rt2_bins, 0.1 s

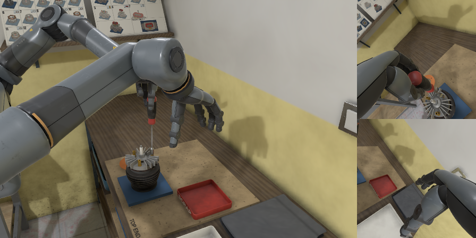R 515 -337 418, 0 1 -100, 94 35 0, 96, tips 17 -13 122, 29 106 123, 6 107 125, -18 107 121. L 548 11 353, 0 0 -100, -24 -97 0, 26, tips 16 -24 123, 26 -69 125, 6 -64 124, -13 -41 58. Base. Camera 223 -862 738, 40 81 -43, 89 -45 -2

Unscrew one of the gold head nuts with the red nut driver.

0 128 128 128 128 128 128 0 128 128 128 128 128 128 128 128 128 128 128 128 128 128 128 128 128 84 162 128 130 128 128 125 128 128 123 128 128 129 130 128 128 128
